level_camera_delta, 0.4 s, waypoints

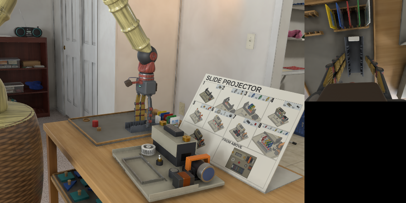R -17 391 1213, -1 100 0, 48 0 -88, 72. Base. Camera 435, 1 24 97, 100 -5 0

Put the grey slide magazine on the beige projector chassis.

R500507500500500500460 B500500500
